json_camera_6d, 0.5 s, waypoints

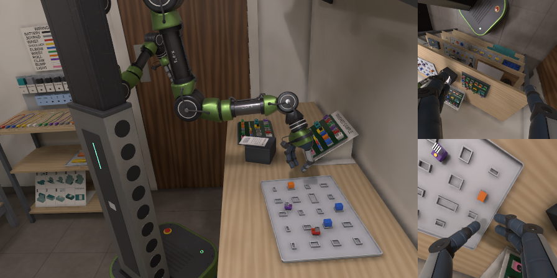R 328 98 1080, 8 87 48, -55 -37 75, 24, tips 0 -21 145, 12 20 147, -12 20 147. L -179 -312 1596, 45 89 9, -2 -9 100, 126, tips 0 75 145, 12 -74 147, -12 -74 147. Base. Camera 679, -10 -89 -44
{"right": {"position": [0.328, 0.098, 1.080], "rotation": [-0.833, 0.323, -0.449, -0.548, -0.366, 0.752], "gripper": 0.024, "thumb": [0.000, -0.021, 0.145], "index": [0.012, 0.020, 0.147], "middle": [-0.012, 0.020, 0.147]}, "left": {"position": [-0.179, -0.312, 1.596], "rotation": [-0.892, 0.451, 0.023, -0.020, -0.092, 0.996], "gripper": 0.126, "thumb": [0.000, 0.075, 0.145], "index": [0.012, -0.074, 0.147], "middle": [-0.012, -0.074, 0.147]}, "base": [0.000, 0.000, 0.000]}

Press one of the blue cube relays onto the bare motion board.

{"right": {"position": [0.354, 0.200, 0.882], "rotation": [-0.994, 0.103, 0.021, -0.032, -0.491, 0.871], "gripper": 0.024, "thumb": [0.000, -0.021, 0.145], "index": [0.012, 0.020, 0.147], "middle": [-0.012, 0.020, 0.146]}, "left": {"position": [-0.179, -0.312, 1.596], "rotation": [-0.892, 0.451, 0.024, -0.020, -0.092, 0.996], "gripper": 0.126, "thumb": [0.000, 0.075, 0.145], "index": [0.012, -0.074, 0.147], "middle": [-0.012, -0.074, 0.147]}, "base": [0.000, 0.000, 0.000]}
